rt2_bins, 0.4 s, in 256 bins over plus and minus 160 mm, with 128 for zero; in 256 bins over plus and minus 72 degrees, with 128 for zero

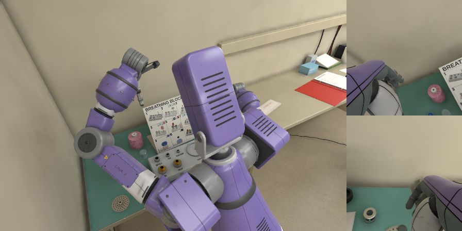R 512 -579 129, 23 27 -93, 75 -66 -1, 19, tips 17 23 107, 17 71 108, 6 44 74, -10 40 66. L 486 49 480, 0 0 -100, -100 0 0, 96, tips 15 12 123, 21 -106 124, 4 -106 125, -13 -107 122. Base. Camera -171 349 910, 63 -48 -61, -64 -76 -7

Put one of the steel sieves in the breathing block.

0 130 122 72 131 126 109 204 128 128 128 128 128 128 128 128 128 128 128 128 128 128 128 128 128 128 0 128 128 128 128 128 128 128 128 128 128 128 128 128 128 128
